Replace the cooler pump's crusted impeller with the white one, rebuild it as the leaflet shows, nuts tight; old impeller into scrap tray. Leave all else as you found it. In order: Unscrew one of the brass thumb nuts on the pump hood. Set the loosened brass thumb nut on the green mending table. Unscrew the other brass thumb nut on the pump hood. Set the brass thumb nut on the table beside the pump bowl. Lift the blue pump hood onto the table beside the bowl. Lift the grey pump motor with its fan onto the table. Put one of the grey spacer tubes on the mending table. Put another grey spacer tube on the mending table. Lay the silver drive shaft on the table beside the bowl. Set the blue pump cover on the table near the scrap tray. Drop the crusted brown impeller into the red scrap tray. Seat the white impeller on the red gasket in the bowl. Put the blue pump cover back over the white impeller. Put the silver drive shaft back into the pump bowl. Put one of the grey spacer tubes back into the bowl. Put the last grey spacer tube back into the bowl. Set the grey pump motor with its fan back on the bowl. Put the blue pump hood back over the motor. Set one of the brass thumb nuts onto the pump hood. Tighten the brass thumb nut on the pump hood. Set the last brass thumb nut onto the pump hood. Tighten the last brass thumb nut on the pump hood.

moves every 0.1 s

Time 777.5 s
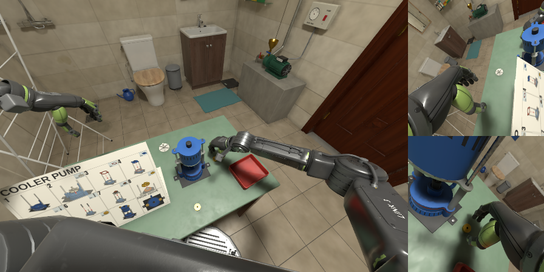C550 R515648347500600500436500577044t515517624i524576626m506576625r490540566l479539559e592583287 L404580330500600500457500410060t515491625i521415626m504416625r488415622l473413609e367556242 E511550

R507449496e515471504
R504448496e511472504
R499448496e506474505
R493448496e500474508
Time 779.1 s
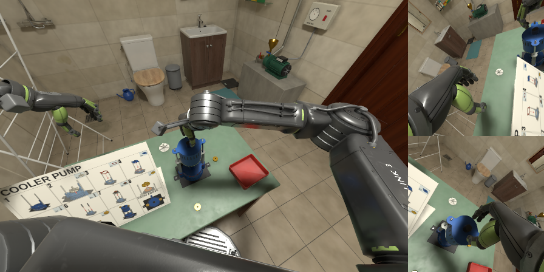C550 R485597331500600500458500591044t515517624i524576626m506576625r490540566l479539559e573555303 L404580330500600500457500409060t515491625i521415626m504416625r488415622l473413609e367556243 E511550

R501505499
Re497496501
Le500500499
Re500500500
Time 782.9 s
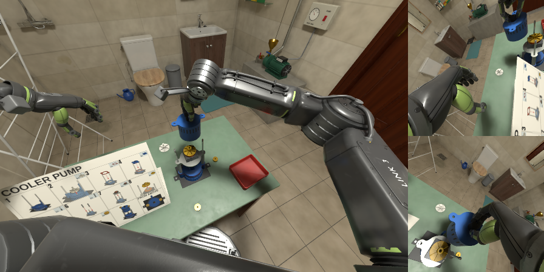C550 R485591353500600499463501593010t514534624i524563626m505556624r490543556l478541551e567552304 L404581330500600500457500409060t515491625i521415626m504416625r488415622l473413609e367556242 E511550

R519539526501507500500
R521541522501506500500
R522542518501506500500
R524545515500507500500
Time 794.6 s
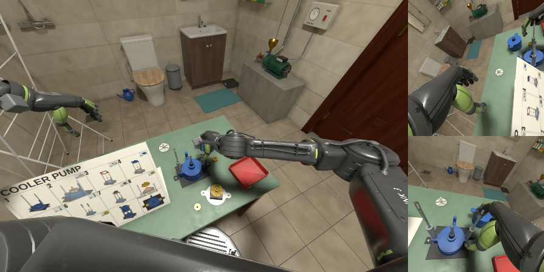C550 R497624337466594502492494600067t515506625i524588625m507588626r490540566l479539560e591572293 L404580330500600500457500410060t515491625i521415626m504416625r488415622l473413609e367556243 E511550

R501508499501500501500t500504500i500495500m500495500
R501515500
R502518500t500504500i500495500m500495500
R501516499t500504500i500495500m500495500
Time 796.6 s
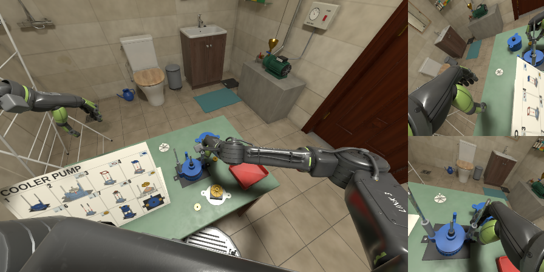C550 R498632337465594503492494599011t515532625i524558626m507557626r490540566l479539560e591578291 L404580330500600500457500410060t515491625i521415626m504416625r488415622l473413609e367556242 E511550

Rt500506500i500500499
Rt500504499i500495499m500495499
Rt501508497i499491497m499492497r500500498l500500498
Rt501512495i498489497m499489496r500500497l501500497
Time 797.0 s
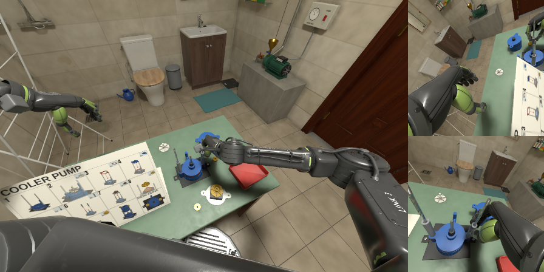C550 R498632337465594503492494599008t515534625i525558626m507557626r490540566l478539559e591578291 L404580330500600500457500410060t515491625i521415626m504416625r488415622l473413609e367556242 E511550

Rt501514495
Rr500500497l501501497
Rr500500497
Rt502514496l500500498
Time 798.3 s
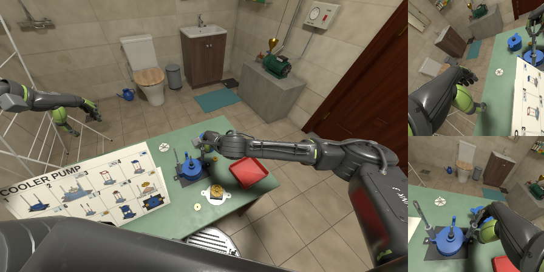C550 R498621337468595503492494599007t515535624i524556626m506556626r490541557l478541552e591573293 L404580330500600500457500409060t515491625i521415626m504416625r488415622l473413609e367556242 E511550

R499449497501500491500e490460515
R499445497501501489500t502513496m499490495r499501499
R500442497500500492500
R501442497500500496500
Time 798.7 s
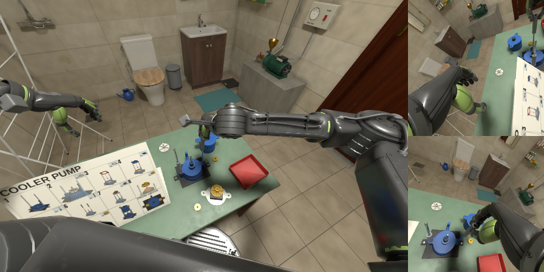C550 R498598337480598505492493599006t515535624i524556626m506556626r490542556l478541551e587556298 L404580330500600500457500410060t515491625i521415626m504416625r488415622l473413609e367556242 E511550

R501449497e496467502
R501459498
R498475496
R494489492
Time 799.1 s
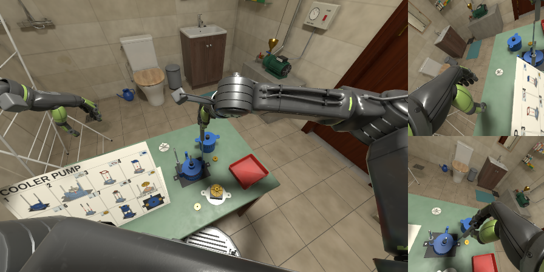C550 R497584336480598505492493599006t515534624i524556626m506554625r489542556l478541551e585545299 L404579330500600500457500409060t515491625i521415626m504416625r488415622l473413609e367556243 E511550

R487504482m500494497r500501500
R482514472500499500500
R482527465500495499500
R486536464500490499500
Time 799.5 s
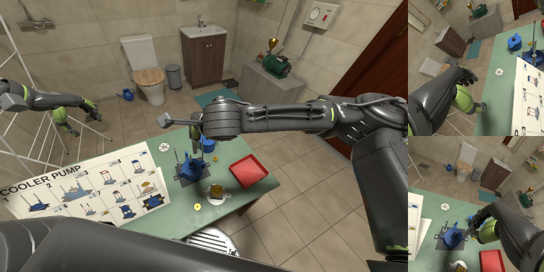C550 R489592324481598504487494599006t515534624i524556626m506554626r490543556l478541551e580548301 L404579330500600500457500410060t515491625i521415626m504416625r488415622l473413609e367556243 E511550

R489542466500486499500e497522501 Le500499500
R491544469501483499500e499522500
R492546471501482499500e500528498
R493548472500482499500e501529497
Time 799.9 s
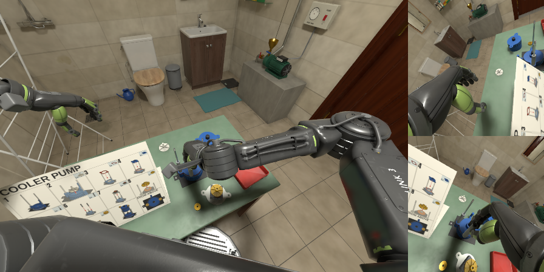C550 R485612311482598500462493592006t515534624i524556626m506554626r490543556l478541551e579559301 L404579330500600500457500410060t515491625i521415626m504416625r488415622l473413609e367557243 E511550

R492547474500482499500e499527496
R493549475501482499500e498528495
R494544479501484500500e497524495
R495539484500487499500
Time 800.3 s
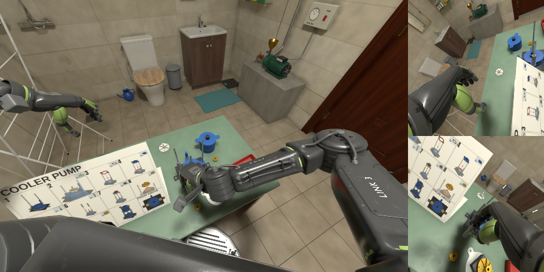C550 R482633301485599496440494580006t515534624i524556626m506554626r490543556l478541551e579570299 L404580330500600500457500409060t515491625i521415626m504416625r488415622l473413609e367556243 E511550

R497531491500492500500i498491497
R499525496500496500500
R501518499
R501511499
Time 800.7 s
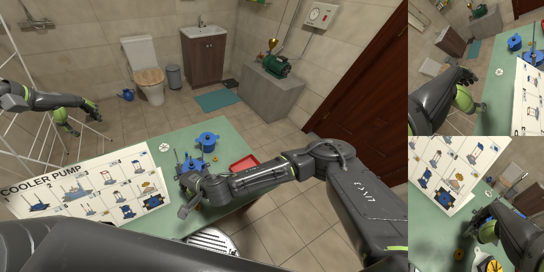C550 R481643299485599495436494577006t515534624i525556626m506554626r490543556l478541551e578577297 L404580330500600500457500409060t515491625i521415626m504416625r488415622l473413609e367556243 E511550

R501505499
hold
hold
R505499499501501505500
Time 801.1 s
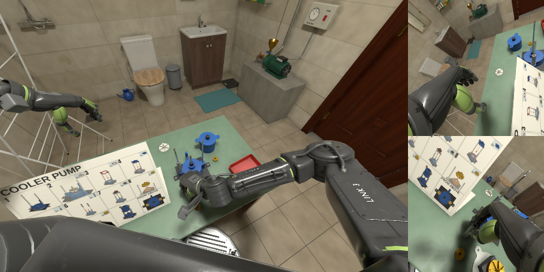C550 R482644300485599496436493577006t515534624i525556626m506554626r490543556l478541551e578578296 L404580330500600500457500409060t515491625i521415626m504416625r488415622l473413609e367556243 E511550

R508499499501501508500
R507500499500500506500
hold
R500499499
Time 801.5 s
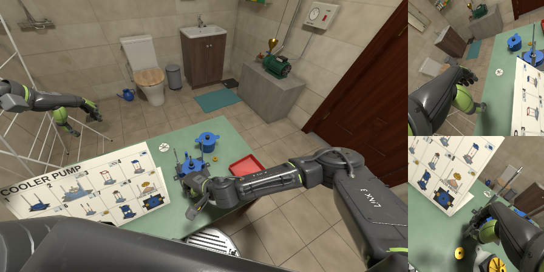C550 R483644300478597496437489577006t515534624i525556626m506554626r490543556l478541551e584581293 L404580330500600500457500410060t515491625i521415626m504416625r488415622l473413609e367556243 E511550

hold
Rt501511497i498493497m500496498
Rt500504499i499498499m500499499
Rt500499500i500501500m500501500
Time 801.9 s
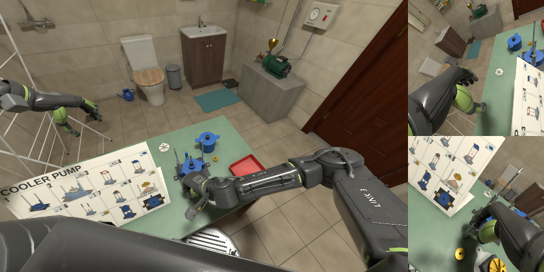C550 R483644299478597496437489577007t515533624i525556626m506555626r490543556l478541551e584581293 L404580330500600500457500409060t515491625i521415626m504416625r488415622l473413609e367556243 E511550

R501498500t500497500i500503500m500503500
Rt500495500i500505500m500505500
R501498499t500484499i500518499m500519499r500498503l500499502
R501497499t500488500i499516500m500517500r500499503l501498506
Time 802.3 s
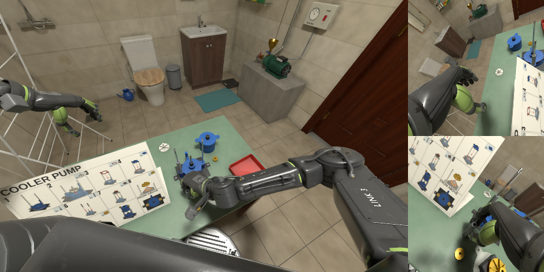C550 R483644299478597496437489577029t515523624i525568626m506567625r490542558l478541553e584581293 L404580330500600500457500410060t515491625i521415626m504416625r488415622l473413609e367556243 E511550

R501490499t500494500i499510500m500511500r500498507e499492504
R501482499500501501500i499502500l500500502e499486506
R501476501500505501500r500500504l500500502e499488505
R501473505500510501500r500500502
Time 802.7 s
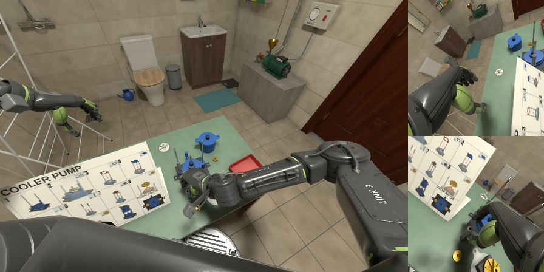C550 R483636300477597497441488580037t515521624i524573626m506573625r490541564l478540557e584577295 L404580330500600500457500410060t515491625i521415626m504416625r488415622l473413609e367556243 E511550

R501473508499513502500r500500502l501499503
R501474512498516503500
R502477515498517502500r500500501
R503479517499517502500e492495505
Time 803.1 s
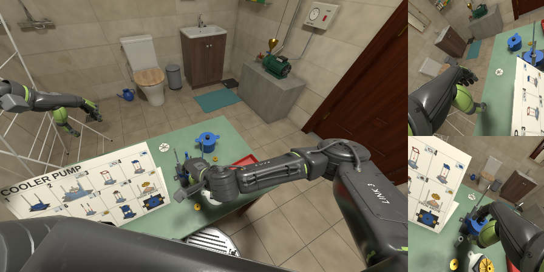C550 R483626307473596501462489592037t515521624i523573626m506573625r490541566l479539559e583576296 L404580330500600500457500410060t515491625i521415626m504416625r488415622l473413609e367556243 E511550

R503481519499517503500
R504483521499517503500
R504487523498517502500
R502491524498517502500
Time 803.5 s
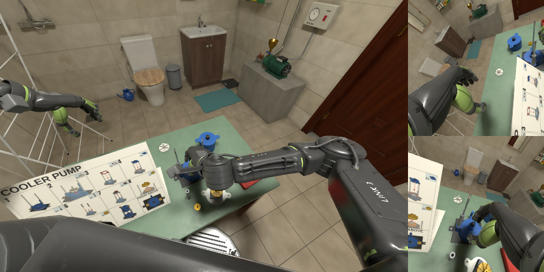C550 R484619317470595505487490599037t515521624i524573626m506573625r490541566l479539559e580575297 L404580330500600500457500409060t515491625i521415626m504416625r488415622l473413609e367556243 E511550

R496497523499516502500e482503505
R489502519499516502500e475506506
R481504513499516503500e465511505
R476503506499516503500
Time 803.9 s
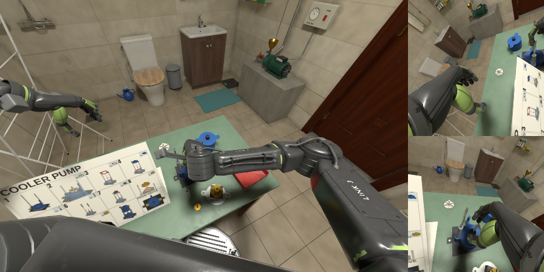C550 R478620325468594511512493599037t515521624i524573626m506573625r490541566l479539559e570578299 L404580330500600500457500409060t515491625i521415626m504416625r488415622l473413609e367556243 E511550

R477501501500515502500e461517500
R482501499500512502500e467520495
R490506499500507501500e481516494
R498509499500503500500
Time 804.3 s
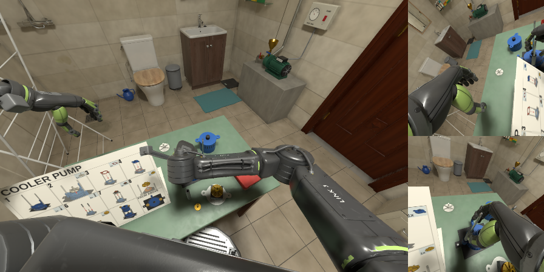C550 R472623325468594515526494596037t515521624i524573626m506573625r490541566l479539559e558585298 L404580330500600500457500409060t515491625i521415626m504416625r488415622l473413609e367556243 E511550

R501508499
R501502499
hold
hold
hold
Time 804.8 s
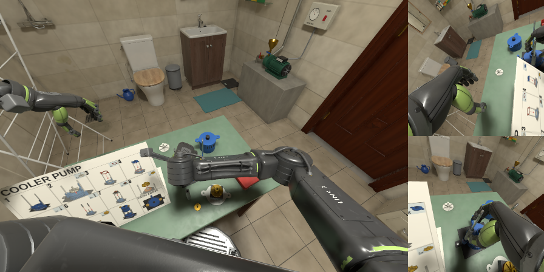C550 R472624325469594515527494596037t515521624i524573626m506573625r490541566l479539559e557586297 L404580330500600500457500410060t515491625i521415626m504416625r488415622l473413609e367556243 E511550

R500506499t500505500i500494500m500495500e499510495
R500513499e499519490
R500517498t500505500i500494500m500494500e499518490
R500516498t500505500i500494500m500494500e499516491
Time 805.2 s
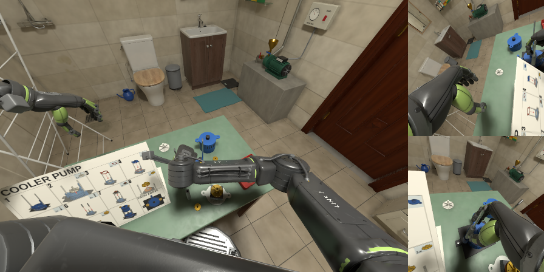C550 R472629325469594515527494596027t515525624i524567626m506568626r490541566l479539559e557592294 L404580330500600500457500409060t515491625i521415626m504416625r488415622l473413609e367556243 E511550

R500511499t500504500i500494500m500494500e499511494
Rt500504500i500494500m500494500
Rt500504500i500494500m500494500
Rt500504500i500494500m500494500
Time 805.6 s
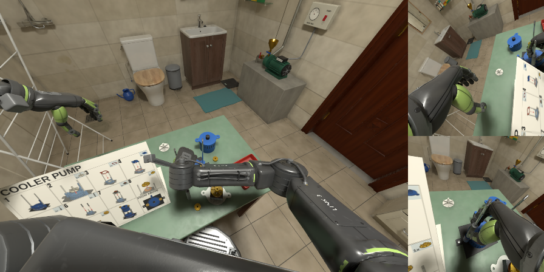C550 R471632325469594515526494596015t515530625i524560626m506561626r490541566l479539559e557594293 L404580330500600500457500409060t515491625i521415626m504416625r488415622l473413609e367556243 E511550

Rt500505500i500494500m500494500
Rt500505500i500499499m500499499
R501499498t500502499i500496499m500498499
Rt501508498i499494498m500495498r500500499l500500499
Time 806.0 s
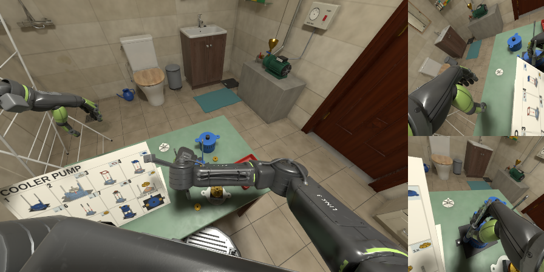C550 R471632325469594515526494596010t515533625i524558626m506559626r490541566l479539559e557594293 L404580330500600500457500410060t515491625i521415626m504416625r488415622l473413609e367556243 E511550

Rt501512496i498491497m499492497r500500497l501500497
Rt501514495i498491496m499492496
Rr500500497l501501497
Ri498492497r500500497l501500497
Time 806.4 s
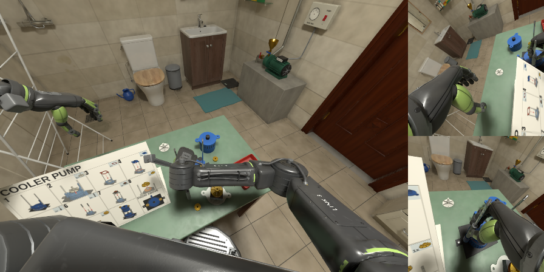C550 R472632325469594515526494596007t516535624i524557625m506557625r490540563l479539556e557594292 L404580330500600500457500410060t515491625i521415626m504416625r488415622l473413609e367556243 E511550

hold
R501497499t500511497r500500497l500500498
R501495499t500508498i498493498m500495498l500500498
R501488499r500501497
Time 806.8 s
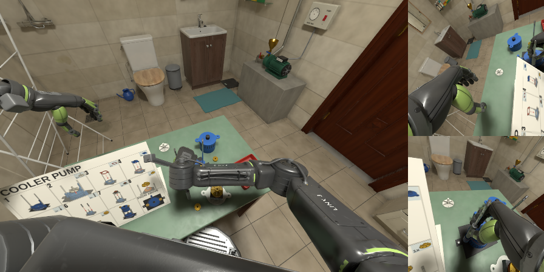C550 R472631325469594515526494596008t515534624i524557626m506557625r490540559l479539553e557594293 L404580330500600500457500409060t515491625i521415626m504416625r488415622l473413609e367556243 E511550

R501481498l500501498
R500469498499500497500t500509497r500501498
R500459498498500494500e486471516
R500450499497500491500e483449524
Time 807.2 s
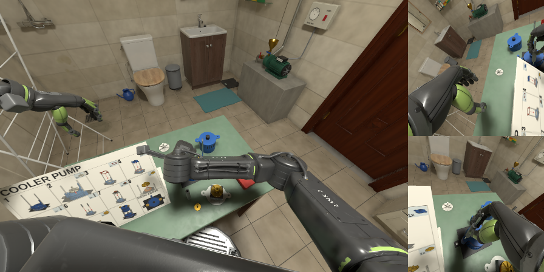C550 R471619325473595514526494596007t516534624i524557626m506557625r490541557l479540552e554587296 L404580330500600500457500409060t515491625i521415626m504416625r488415622l473413609e367556243 E511550

R499445499497500490500t500510497i499492497r499501499l500501499e482434525
R500443498498500493500t500512496m500494497e486432519
R501443498499500496500i498492497r500501499e493435512
R502449498r500501499l500501500e496441506
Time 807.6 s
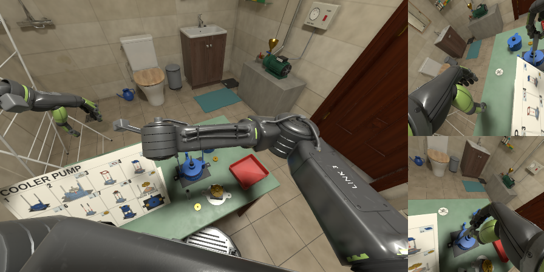C550 R472596325483598511526494596007t515535624i524556625m506557625r490542556l478541551e550559305 L404580330500600500458500409060t515491625i521415626m504416625r488415622l473413609e367556243 E511550

R502458498e498449501
R505472499e502465499
R510486500e508480499
R523498502e522484499
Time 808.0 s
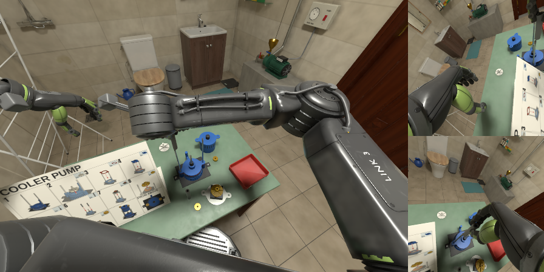C550 R473583325483598511526494596007t515534624i524556625m506557625r490543556l478542551e552543305 L404579330500600500457500410060t515491625i521415626m504416625r488415622l473413609e367556243 E511550

R537507503e535483497
R547515504e543492495
R550520504
R549525504500498500500
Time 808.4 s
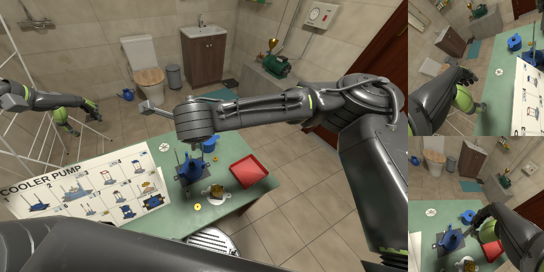C550 R491589327483598511526494596007t515534624i524556625m506557625r490543556l478542551e570541303 L404580330500600500457500410060t515491625i521415626m504416625r488415622l473413609e367556243 E511550

R546529505500496499500
R543534507500493499500
R540536509500490499500
R537539511500488499500
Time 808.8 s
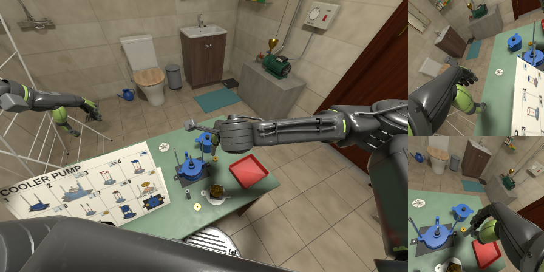C550 R510604330483598509516494599007t515534624i524556625m506557625r490543556l478542551e591550296 L404580330500600500457500409060t515491625i521415626m504416625r488415622l473413609e367556243 E511550

R533541512500488499500
R529543516500488499500
R525544519500488499500
R522542523500489499500e510514490
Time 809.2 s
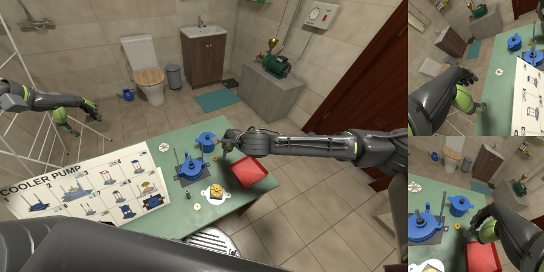C550 R522623337484599505497494600007t515534624i524556625m506557625r490543556l478542551e603560287 L404579330500600500457500410060t515491625i521415626m504416625r488415622l473413609e367556243 E511550

R518538526501489499500e503509496
R514529524501491499500
R509521518501494500500
R504518509
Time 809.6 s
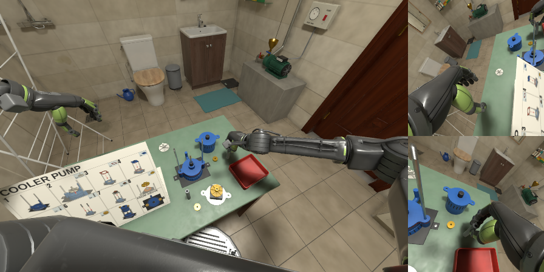C550 R529637347485599503483494598007t515534624i524556625m506557625r490543556l478542551e603563286 L403580330500600500457500409060t515491625i521415626m504416625r488415622l473413609e367556243 E511550

R501518502
R501515499500500500500
R501510499
R500505500
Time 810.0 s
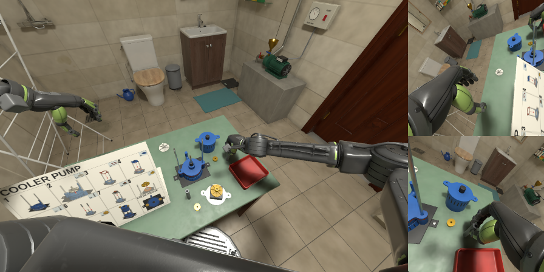C550 R529644348485599503483494598007t515534624i524556625m506557625r490543556l478542551e602568286 L404580330500600500457500409060t515491625i521415626m504416625r488415622l473413609e367556243 E511550

hold
hold
hold
Rt500507498i499496499m500497499
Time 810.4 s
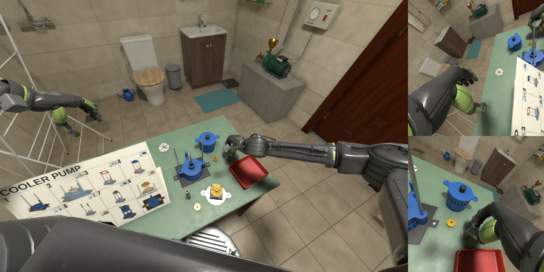C550 R529644348485599503483494598007t515534624i524556625m506557625r490543556l478542551e602568286 L404580330500600500457500409060t515491625i521415626m504416625r488415622l473413609e367556243 E511550

R501498499t500499500i500499500m500499500
Rt500498500i500502500m500502500
R501498499t500496500i500504500m500504500
R501498499t500490500i500513500m500513500r500499502l500499501
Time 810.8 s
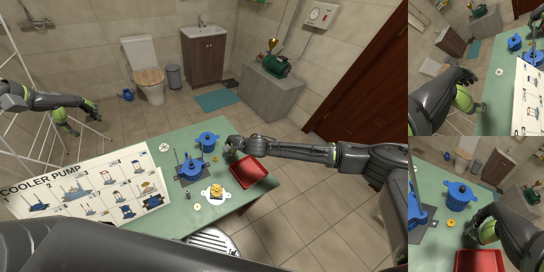C550 R529644348485599503483494598013t515531624i524559626m506560625r490543556l478542551e602568286 L404580330500600500457500409060t515491625i521415626m504416625r488415622l473413609e367556243 E511550

R501496499t500483500i500520499m500520499r500497503l501497503
R500488498t500488500i500515500m500515500r500498506l500499504
R500478498m500507500r500499504l501499503
R500465498501500498500l501499506e504475502
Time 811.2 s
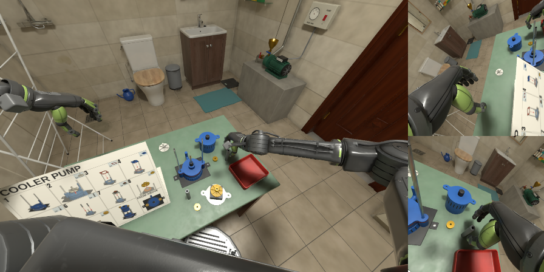C550 R529637348485599504483494598044t515518624i524576626m506577625r490540561l478540555e603565286 L404580330500600500457500410060t515491625i521415626m504416625r488415622l473413609e367556243 E511550

R498456497501499496500r500501504e502468504
R493449493500498496500e499464505
R488447489500498495500r500500502e495464506 Le500501501
R481448485500498495500r500500502e489464508
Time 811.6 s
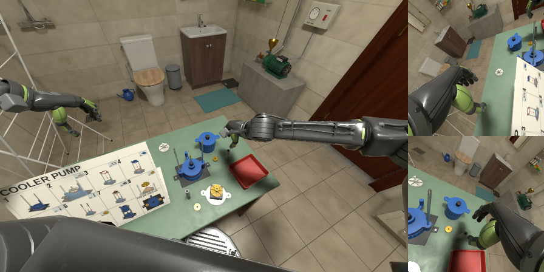C550 R525616345492600505481494598044t515517624i524577626m506576625r490541565l479539559e603551288 L403579330500600500457500410060t515491625i521415626m504416625r488415622l473413609e367556243 E511550

R475452482500498495500
R468460480500499495500r500499501
R462466479500499495500
R455475479500498495500
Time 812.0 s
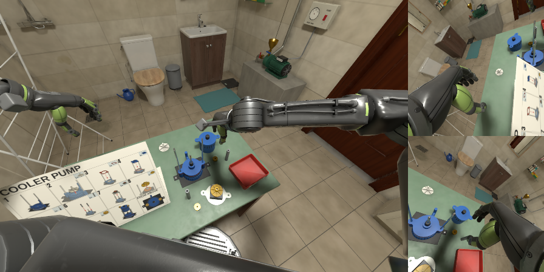C550 R510599337499600505478495597044t515517624i524577626m506576625r490540566l479539559e593539294 L404579330500600500457500409060t515491625i521415626m504416625r488415622l473413609e367556243 E511550

R451485481500498495500e449483521
R450498484500499495500e444490520
R451509487500499495500e443499517
R459521492500498496500
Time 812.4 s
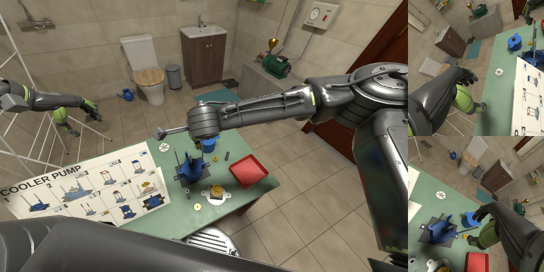C550 R489601331506600505476497597044t515517624i524577626m506576625r490540566l479539559e571535302 L404580330500600500457500409060t515491625i521415626m504416625r488415622l473413609e367556243 E511550

R471528497501498496500e463524510
R487534499501499497500e481538507
R500537500501499498500e495546504 Le500499499
R504532500e501543501
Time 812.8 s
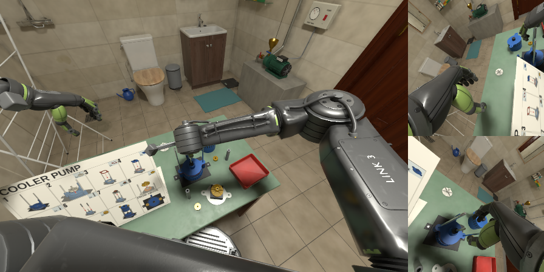C550 R484615331511599505474498597044t515517624i524577626m506576625r490540566l479539559e562549305 L404579330500600500457500409060t515491625i521415626m504416625r488415622l473413609e367557243 E511550

R503523500e500532499
R502514499e499520499
Re500509499
hold
